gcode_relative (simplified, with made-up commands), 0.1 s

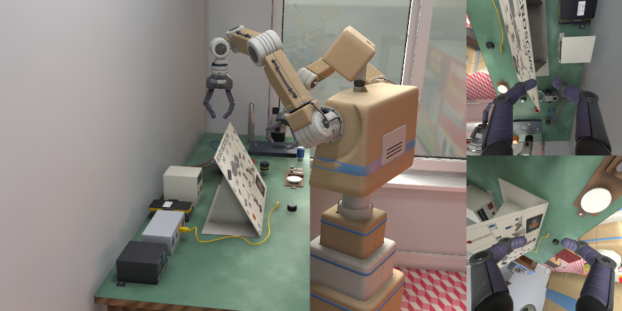R 349 -6 161, -10 57 -81, -65 -65 -38, 54, tips 0 -36 134, 0 35 134. L 437 255 325, -1 0 -100, 85 52 0, 25, tips 0 21 146, 0 -21 146. Base. Camera -728 1596 785, 60 -73 -33, -77 -64 1

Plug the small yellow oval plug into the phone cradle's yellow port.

T1 G91 G1 X0.0 Y0.0 Z0.0 A0.0 B0.0 C0.0 S54.1
T2 G91 G1 X0.0 Y0.0 Z0.4 A0.0 B0.0 C0.0 S24.9
M100 (base) -12.8 4.7 1.8
